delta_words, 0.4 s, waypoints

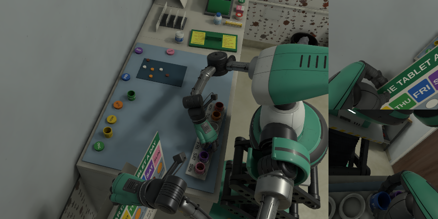R 209 1120 674, 1 100 -1, 60 -1 -80, 31, tips 15 24 124, 24 69 125, 7 70 125, -10 43 56, -22 42 51. L -81 807 324, -13 99 6, 89 14 -44, 0, tips 15 -39 124, 24 -53 125, 7 -52 124, -10 -43 56, -22 -42 51. Base. Camera 1172, 2 79 61, 100 -2 0

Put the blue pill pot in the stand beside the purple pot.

R down 2 tipaway 0 open 2t500499500i500501500m500501500r500500500l501499501 L right 1 up 1 tipaway 0t501487496i499505498m499507496r500500500l500500500 B500500500
